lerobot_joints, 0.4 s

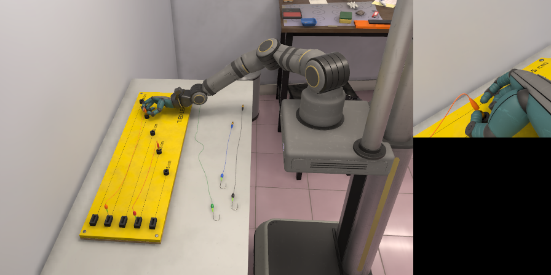R joints 60 97 56 68 -86 -19 80, 676 -147 42, 64 69 -33, 73 -68 0, 8, tips 15 25 90, 15 54 91, 6 37 62. Torso joints 591. Base. Camera 286 1091 935, 10 -77 -63, -99 -10 -4
{"j1.pos": 60.2, "j2.pos": 97.1, "j3.pos": 56.4, "j4.pos": 67.5, "j5.pos": -86.3, "j6.pos": -18.5, "j7.pos": 80.5, "grip.pos": 10, "thumb_x.pos": 15.1, "thumb_y.pos": 24.8, "thumb_z.pos": 90.2, "index_x.pos": 14.7, "index_y.pos": 53.9, "index_z.pos": 91.5, "middle_x.pos": 5.6, "middle_y.pos": 36.7, "middle_z.pos": 61.8, "t1.pos": 590.5, "forward.pos": 0.0, "left.pos": 0.0, "turn_left.pos": 0.0}

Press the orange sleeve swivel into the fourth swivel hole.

{"j1.pos": 40.4, "j2.pos": 69.4, "j3.pos": 28.6, "j4.pos": 74.7, "j5.pos": -34.0, "j6.pos": -7.5, "j7.pos": 51.9, "grip.pos": 10, "thumb_x.pos": 15.1, "thumb_y.pos": 24.8, "thumb_z.pos": 90.3, "index_x.pos": 14.6, "index_y.pos": 53.4, "index_z.pos": 91.3, "middle_x.pos": 5.6, "middle_y.pos": 36.7, "middle_z.pos": 62.0, "t1.pos": 590.5, "forward.pos": -0.2, "left.pos": -0.2, "turn_left.pos": 0.0}
